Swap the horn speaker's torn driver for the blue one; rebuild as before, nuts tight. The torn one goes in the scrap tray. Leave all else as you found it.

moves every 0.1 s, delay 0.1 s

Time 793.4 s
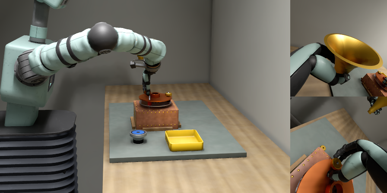C515 R501597649499600499509501600032t512517604i521561606m505563606e463528567 L493571744509531405400500490028t513482604i520441605m505440605e397586791

R498498499501527499500t500505500i499493499
Ri500494500m500497499
Rt500504500i500496500
R499499496500496499500t500503500i500501500
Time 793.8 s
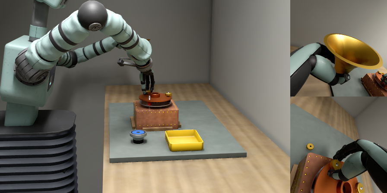C515 R500596649499600501541500591026t513521604i520556605m506564606e459518571 L493572744509531405400500490028t513482604i520441605m505440605e397586791

R499499498499480499500t500503499i499497499m500497499
R499498499499461499500t501510497i499492498m500494498
R499499499500449499500t502516495i498488497m499491497
R499499499501444499500t501516495m499492498
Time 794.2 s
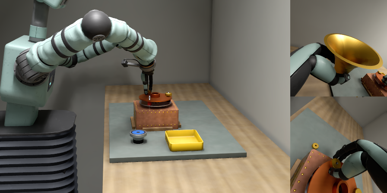C515 R501596649500600499503501600020t513526603i520557605m506559605e466532568 L493571744509531405400500490028t513482604i520441605m505440605e397586791

R499498499501442500500i498487497m500492498
R498498500501441500500t501515495
R498498500501442500500i499487496
R498498499500442500500
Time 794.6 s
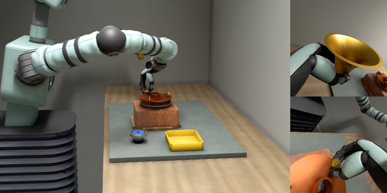C515 R501596649500600500425500566018t513526604i520556606m505558605e474539584 L493572744509531405400500490028t513482604i520441605m505440605e397586791

R498498499500442499500
R497498500500443499500
R497498499499443499500
R497498499499443499500t503518494i498490497m499495498
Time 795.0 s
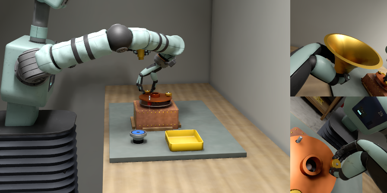C515 R501596649500600501401500485018t512525604i521554605m506557604e475536605 L493572744509531405400500490028t513482604i520441605m505440605e397586791

R497498499499443499500
R497498498499442499500
R497498498499442499500
R497498498499442499500
